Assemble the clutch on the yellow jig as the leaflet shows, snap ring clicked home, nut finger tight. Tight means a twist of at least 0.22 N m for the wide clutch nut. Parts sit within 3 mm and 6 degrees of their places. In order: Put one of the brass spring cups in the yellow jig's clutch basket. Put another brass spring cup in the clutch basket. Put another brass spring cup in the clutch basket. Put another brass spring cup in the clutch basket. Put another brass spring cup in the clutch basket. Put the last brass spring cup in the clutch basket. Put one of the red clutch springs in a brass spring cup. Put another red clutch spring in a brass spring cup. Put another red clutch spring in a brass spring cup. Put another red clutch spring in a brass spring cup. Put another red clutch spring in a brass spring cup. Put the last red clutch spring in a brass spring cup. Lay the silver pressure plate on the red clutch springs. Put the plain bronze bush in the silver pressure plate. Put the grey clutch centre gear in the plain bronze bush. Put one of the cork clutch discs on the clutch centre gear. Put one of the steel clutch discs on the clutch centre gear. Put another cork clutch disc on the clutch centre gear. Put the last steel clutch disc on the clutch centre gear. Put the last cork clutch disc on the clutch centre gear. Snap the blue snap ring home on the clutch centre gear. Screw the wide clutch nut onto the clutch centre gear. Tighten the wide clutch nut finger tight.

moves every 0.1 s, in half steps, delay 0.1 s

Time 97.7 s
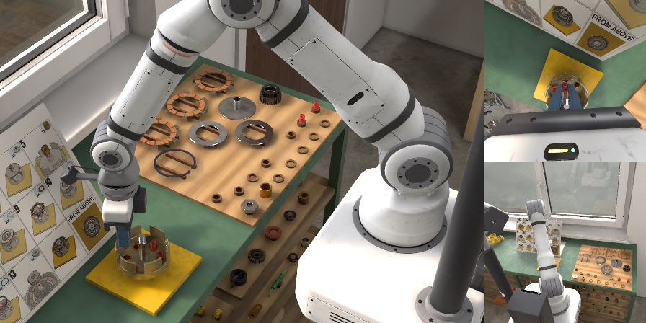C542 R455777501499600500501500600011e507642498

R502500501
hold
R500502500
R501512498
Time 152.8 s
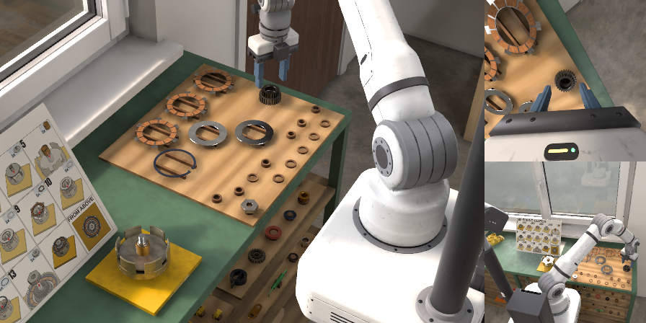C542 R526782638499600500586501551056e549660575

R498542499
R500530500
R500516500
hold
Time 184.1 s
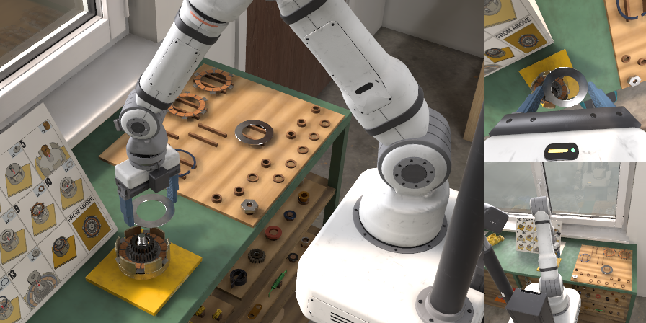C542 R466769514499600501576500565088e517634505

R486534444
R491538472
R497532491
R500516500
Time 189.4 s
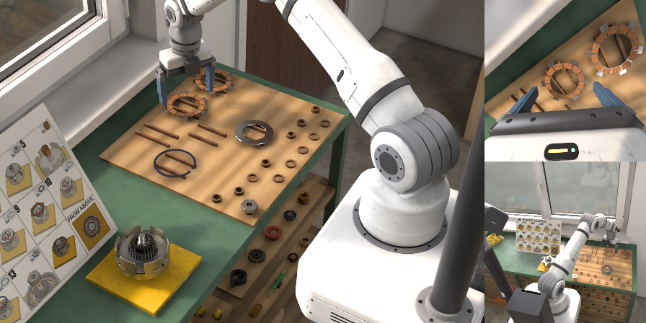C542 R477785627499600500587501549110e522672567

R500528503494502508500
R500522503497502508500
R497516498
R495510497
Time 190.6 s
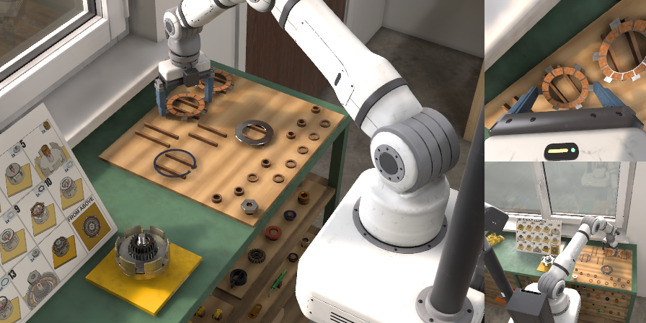C542 R476793627499600500587501549109e521678569

hold
hold
R500498500500500500494
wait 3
R500476497
R500454490
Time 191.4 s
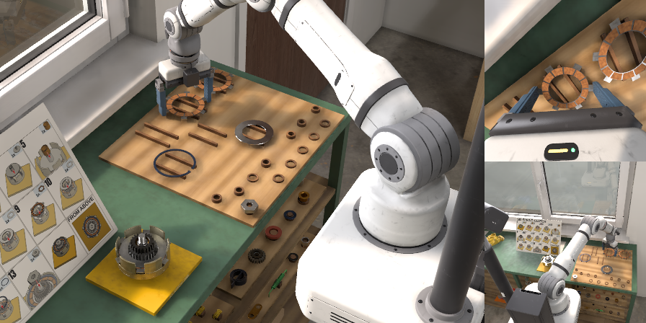C542 R476793627499600500587501549107e521678569

R496448456
R492456421
R490466398
R489474390
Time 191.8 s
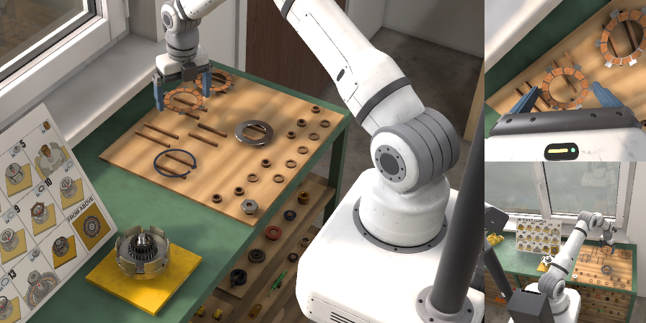C542 R475784618499600500587501549107e521667563

R490480388
R490480388
R490480388
R490480388
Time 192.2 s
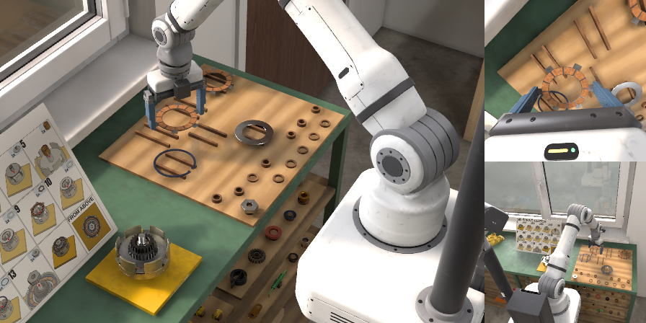C542 R472779594499600501587501549107e519654550

R488482387
R488482387
R490482388
R490480388
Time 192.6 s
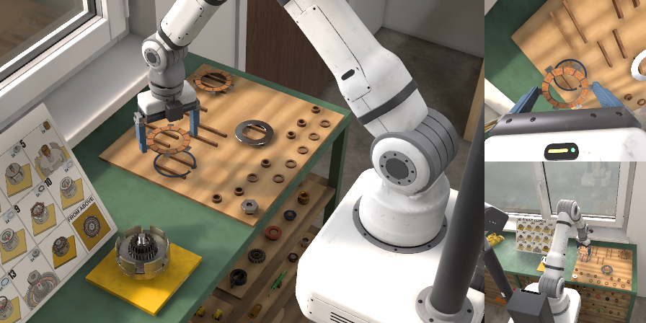C542 R470775570499600500587501549107e518645537

R489480390500498500500
R488482387
R488484387498500499500
R488486387
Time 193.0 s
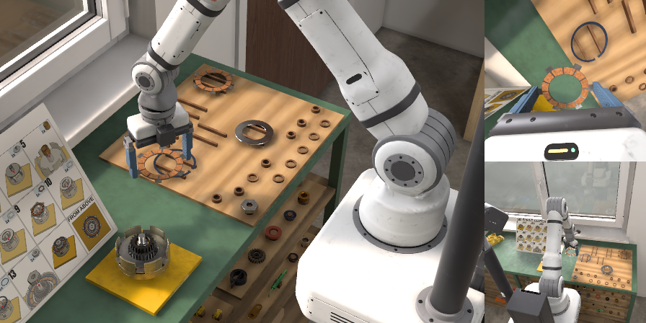C542 R467772546499600501587501549107e517638523

R489490390
R490494388500500500500
R488496387
R489500390
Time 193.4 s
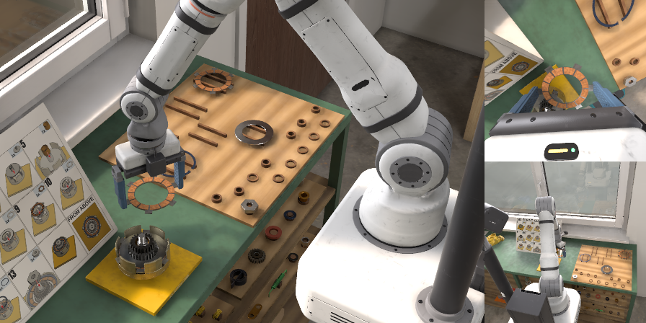C542 R465770522499600501587501549107e516635509

R491518408
R492536434
R495540465
R498534489
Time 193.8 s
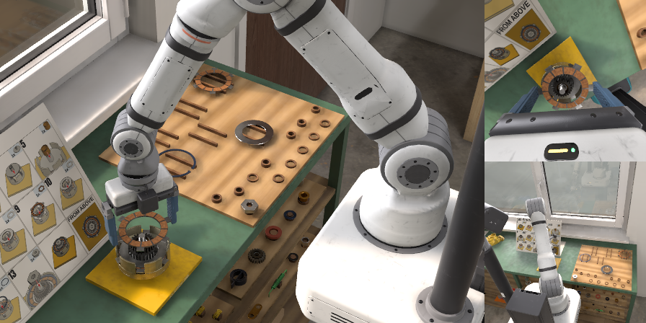C542 R463773502499600501587500549107e513637499

R500520500
hold
hold
hold
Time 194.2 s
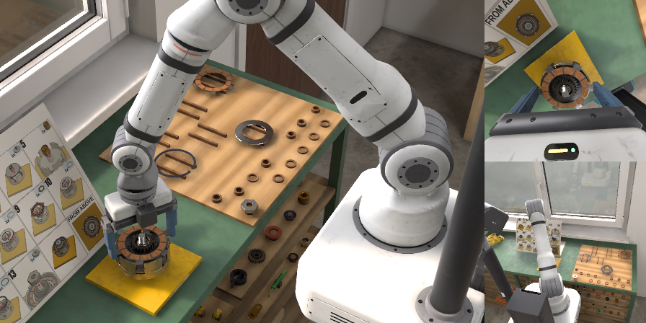C542 R463778501499600500587501549107e510640498

R500504500
R500508500
R500510500
R500508500
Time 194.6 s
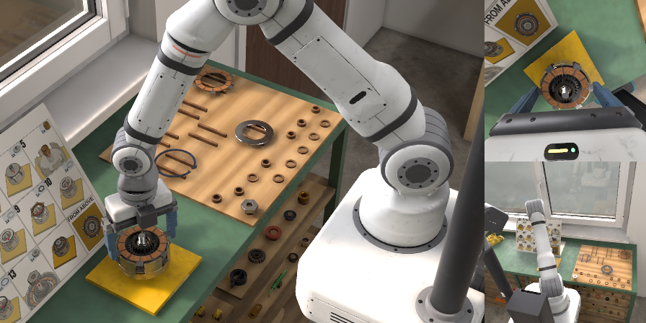C542 R463779501499600500587501549107e509640498

hold
hold
hold
R503510500
R503520500500500500514
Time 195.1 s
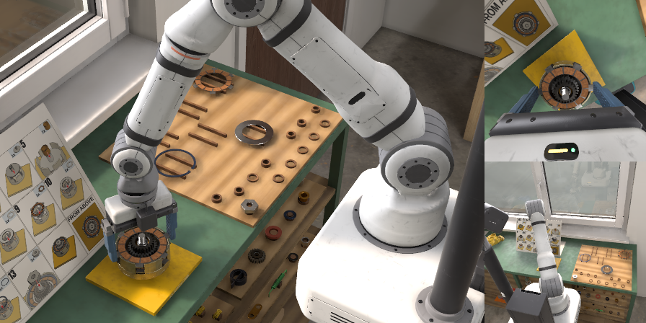C542 R463780501499600500587501549107e508641498

R500516500
hold
hold
hold
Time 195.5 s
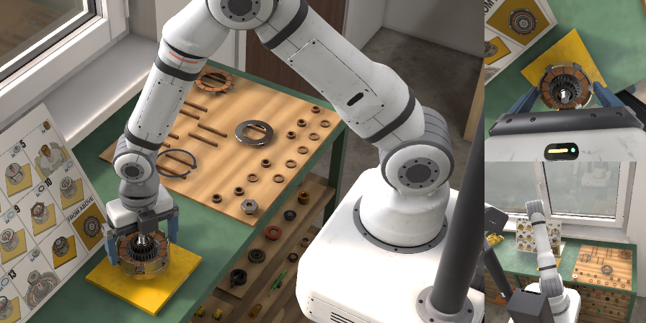C542 R463782501498600500587501549110e507642498

hold
hold
R500480500
R502456501
R506432512
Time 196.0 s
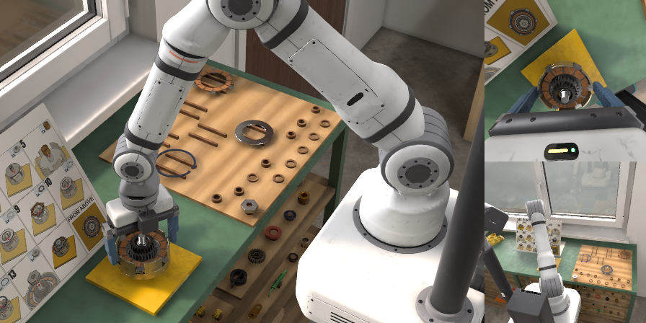C542 R463781501499600500587501549110e508641498

R515424527500498500490
R529450557500496500500
R545486582501496498500
R550506596501496498500
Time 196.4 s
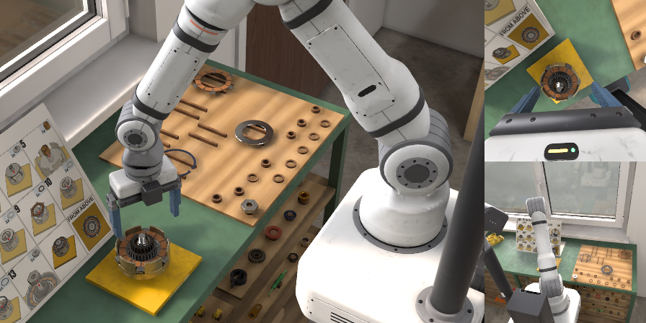C542 R466768507498600500586501550100e518633501

R551508599500494500500
R552508597500494500500
R550508596500494500500
R550510596501494498500
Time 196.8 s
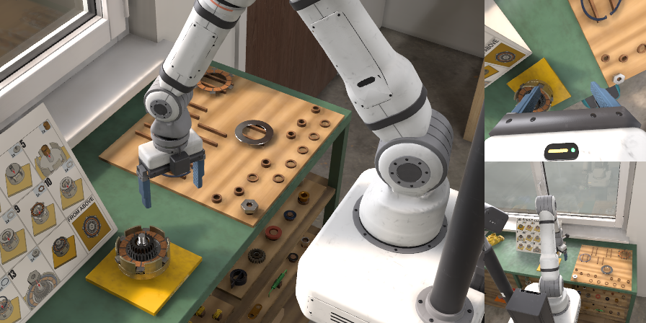C542 R477769528499600500584501554100e522631513

R551510599501496498500
R551510599500496500500
R552510597500494500500
R550510596503494500500
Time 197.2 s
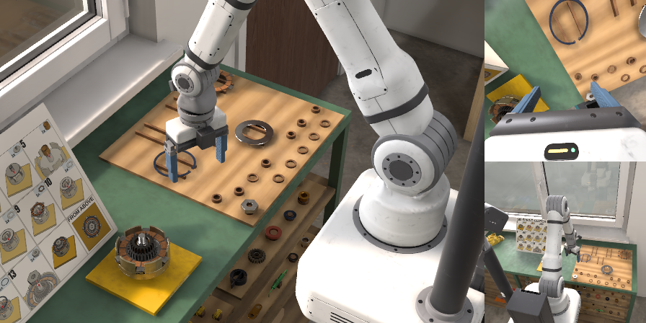C542 R486771546499600500583501556100e527632525

R550512596503494500500
R549512598
R551512599500496500500
R552510597500494500500
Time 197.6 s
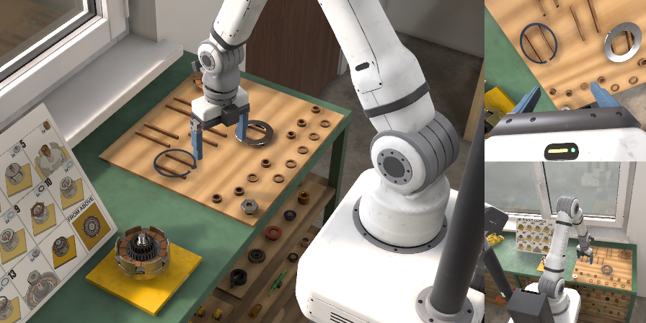C542 R497774567499600500580501560100e532635538

R550510596501494498500
R549512598501494498500
R549514595
R542524580502496501500
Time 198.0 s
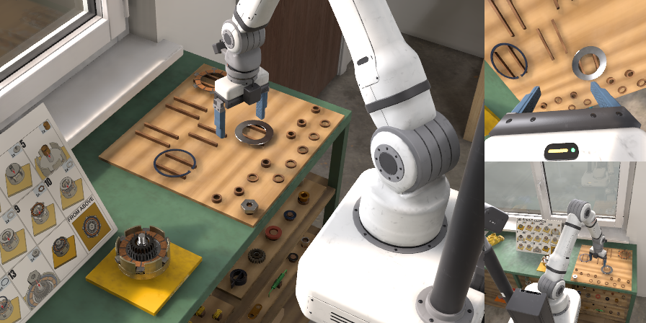C542 R510776590499600500577501563100e538639550

R530536558
R515538530501498498500
R505534511
R500520500
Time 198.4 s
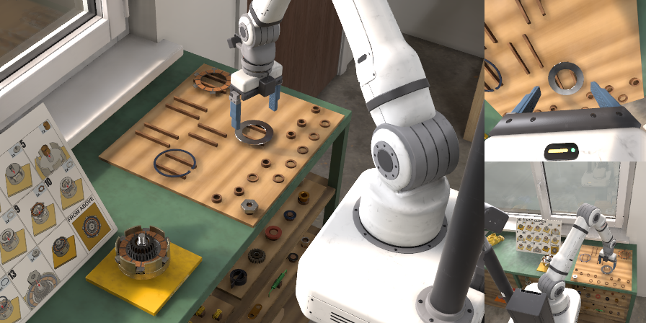C542 R516783603499600500576501565100e541646560

hold
R500500500
hold
hold
hold
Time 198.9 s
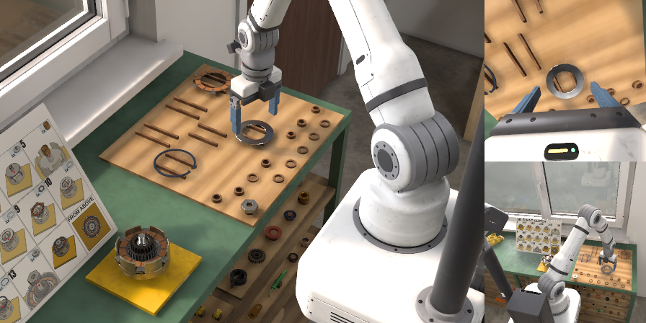C542 R516786603499600500576500565100e540648561

R501512498
R501524498
R500528500
R500526500
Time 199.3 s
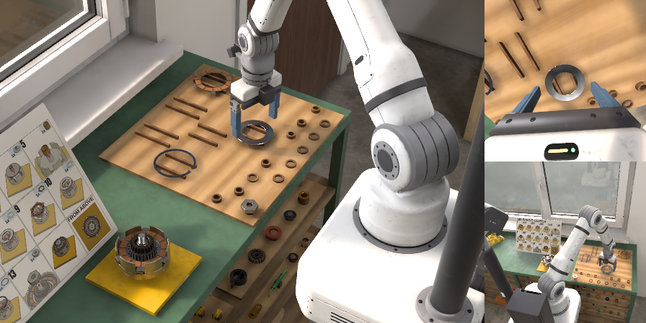C542 R516788603499600500576500565100e540650562

R500522500
R500516500
R500508500
hold
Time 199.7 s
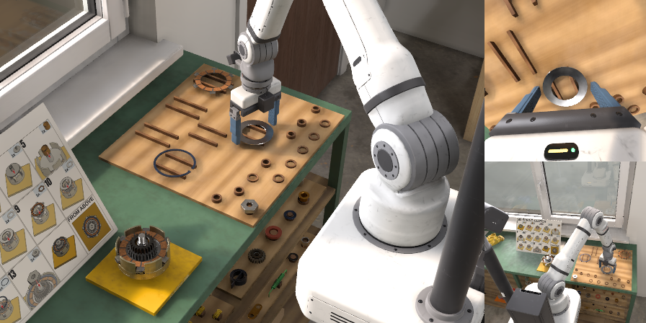C542 R516793603500600500576500565100e538653565

hold
R500500500502500501482
hold
R500498500500500500500
hold
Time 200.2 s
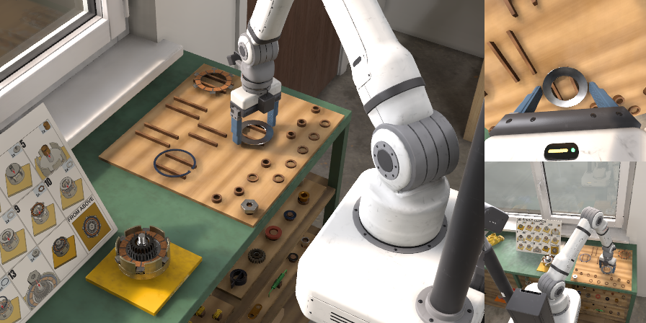C542 R516793603499600501576500565089e538653565

hold
hold
R500500500500500500493
R500500500500500500504
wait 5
R501480498
R497458493
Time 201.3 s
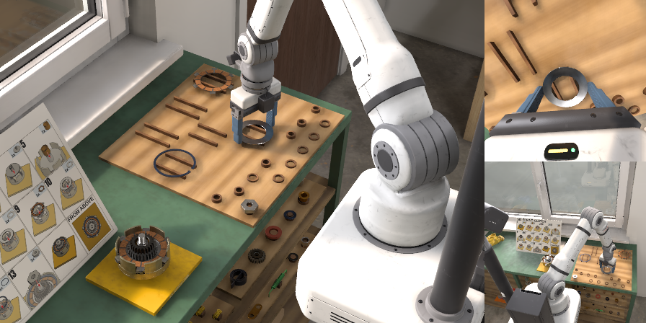C542 R516793603499600500576500565088e538653565

R484448467
R469454439
R457464421
R454474412
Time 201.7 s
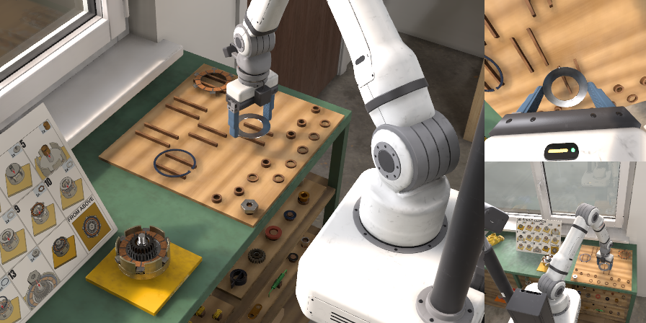C542 R513784597499600501576500565088e538645557

R452480408
R451482405
R452482408
R452480408
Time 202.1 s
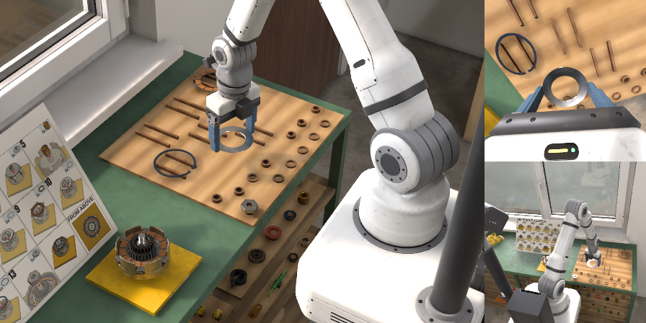C542 R504780580499600501576500565088e532639545

R452480408
R452482408
R452482408
R452480408
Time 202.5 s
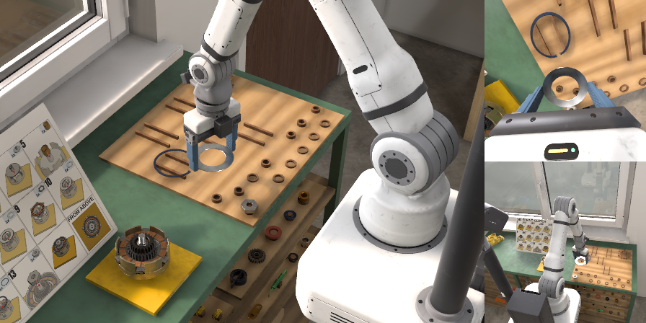C542 R492775558499600501576500565088e527635532

R453480406
R452482408
R450486407
R450488407
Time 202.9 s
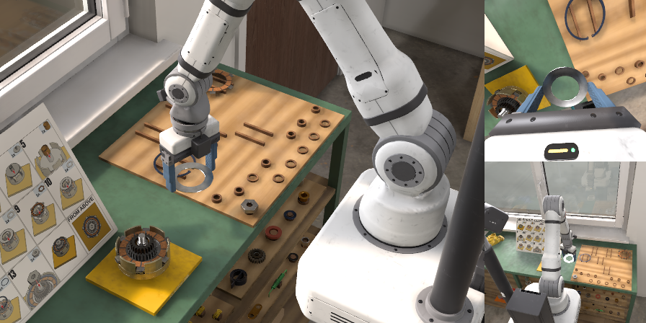C542 R482771538499600501576500565088e524632519

R450490407500500500500
R450494407
R450498407
R452502411
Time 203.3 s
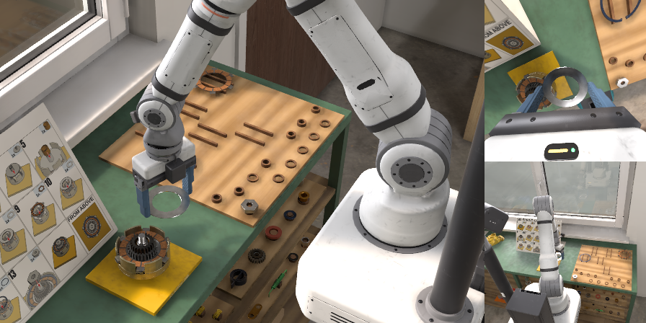C542 R472769518499600501576500565088e520632507

R462518429
R472534449
R486538475
R496532492
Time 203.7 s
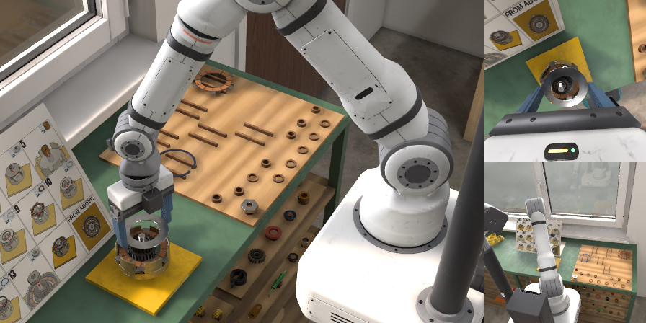C542 R463773502499600501576500565088e513636498

R500516500
hold
R500500500
hold
